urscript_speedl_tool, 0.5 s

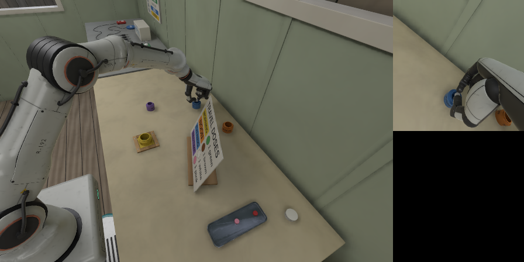R 24 587 786, 0 100 0, 86 0 51, 1, tips 24 50 154, 26 80 157, 9 64 89, -14 61 80, -31 59 73. Base. Camera 625, 3 72 69, 100 -4 0

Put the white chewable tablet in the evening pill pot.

speedl(in_tool([0.000, 0.000, 0.004, 0.00, 0.00, 0.00]), a=5)
rq_move(244)
set_thumb([-0.002, -0.020, 0.006])
set_index([-0.003, 0.021, 0.005])
set_middle([0.000, -0.001, 0.002])
set_ring([0.000, 0.000, 0.000])
set_little([0.000, -0.001, 0.002])
set_base([0.000, 0.000, 0.000])
